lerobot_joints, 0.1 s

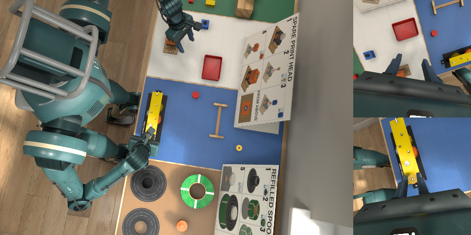R joints 2 27 -23 135 52 -97 144, 289 -83 70, 4 53 -85, 100 -8 -1, 24. L joints 76 84 -79 132 -100 70 20, 379 290 175, 31 -17 -94, -49 -87 -1, 54. Torso joints 372. Base. Camera 424 -274 1368, -3 22 -98, 99 16 1
{"right_j1.pos": 1.6, "right_j2.pos": 26.6, "right_j3.pos": -23.1, "right_j4.pos": 134.7, "right_j5.pos": 51.7, "right_j6.pos": -97.1, "right_j7.pos": 143.6, "right_grip.pos": 22, "left_j1.pos": 75.7, "left_j2.pos": 84.0, "left_j3.pos": -78.5, "left_j4.pos": 132.5, "left_j5.pos": -100.1, "left_j6.pos": 69.9, "left_j7.pos": 20.0, "left_grip.pos": 49, "t1.pos": 371.9, "forward.pos": 0.0, "left.pos": 0.0, "turn_left.pos": 0.0}

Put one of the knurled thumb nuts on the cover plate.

{"right_j1.pos": 1.6, "right_j2.pos": 26.6, "right_j3.pos": -23.1, "right_j4.pos": 134.7, "right_j5.pos": 51.6, "right_j6.pos": -97.1, "right_j7.pos": 143.6, "right_grip.pos": 31, "left_j1.pos": 75.7, "left_j2.pos": 84.0, "left_j3.pos": -78.5, "left_j4.pos": 132.5, "left_j5.pos": -100.1, "left_j6.pos": 69.9, "left_j7.pos": 20.0, "left_grip.pos": 49, "t1.pos": 371.9, "forward.pos": 0.0, "left.pos": 0.0, "turn_left.pos": 0.0}
